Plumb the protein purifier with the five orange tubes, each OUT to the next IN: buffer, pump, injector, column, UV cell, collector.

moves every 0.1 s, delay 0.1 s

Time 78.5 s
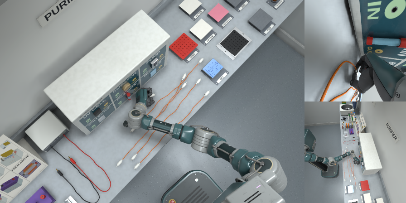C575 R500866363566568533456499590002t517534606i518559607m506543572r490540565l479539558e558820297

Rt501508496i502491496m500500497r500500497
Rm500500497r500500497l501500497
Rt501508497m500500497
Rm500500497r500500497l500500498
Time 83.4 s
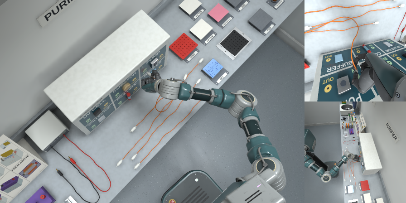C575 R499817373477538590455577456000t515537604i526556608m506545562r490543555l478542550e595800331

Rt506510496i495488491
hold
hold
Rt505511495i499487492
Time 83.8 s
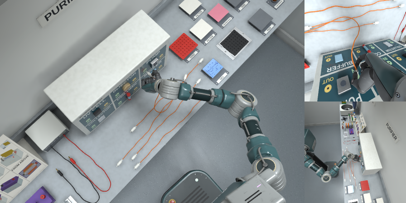C575 R499817373477538590455577456001t518535606i521557608m506545562r490543555l478542550e595800331

hold
hold
hold
hold
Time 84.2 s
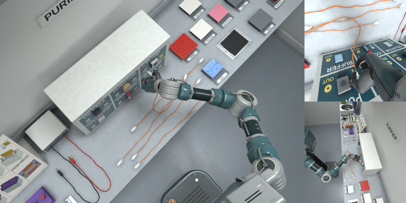C575 R499817373477538590455577456002t520534606i521557608m506545562r490543555l478542550e595800331

R497500499499502498500
R495500500498503497500
R494500500497503497500
R495499501498502498500
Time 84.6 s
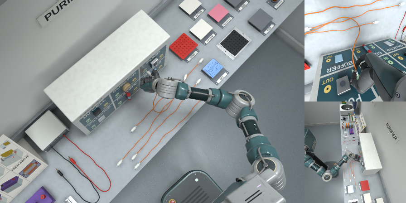C575 R498818373482541589456577455002t520534606i521557608m506545562r490543555l478542550e591799332

R496499501499501499500
R497499502
R497499502
R497499502
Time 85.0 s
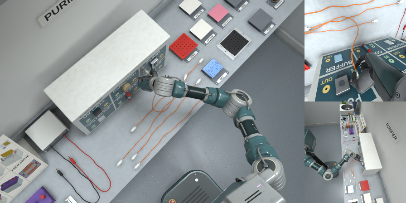C575 R496818375483543589456577454002t520534606i521557608m506545562r490543555l478542550e589798332

Rt502515493i500486491
Rt502517491i501484489
Rt503520489i502482487
Rt503522487i503480486
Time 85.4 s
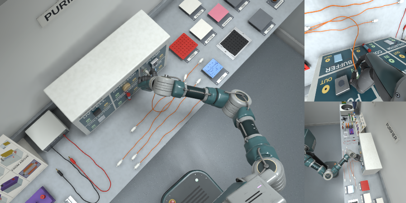C575 R496818375483543589456577454001t521535606i519557607m506545562r490543555l478542550e589798332

R499497502t503523485i505479484
Rt502523485i506478484
Ri506477483
Rt500521487
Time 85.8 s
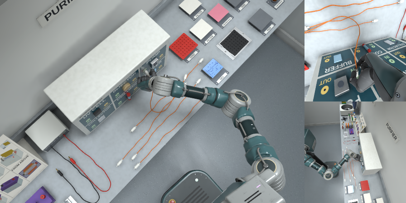C575 R495818375482543589457577454000t523537605i518558608m506545562r490543555l478542550e588798332

R500495504
R498494507
R497493508
hold
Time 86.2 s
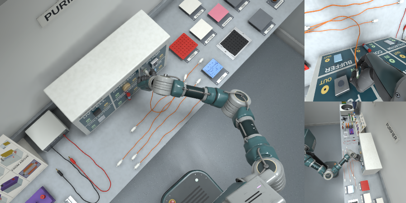C575 R495818375483543588457577454000t522539604i518558608m506545562r490543555l478542550e588798332

R497494506t500519489i506476482
Rt499520487
hold
Rt499516491i503484490
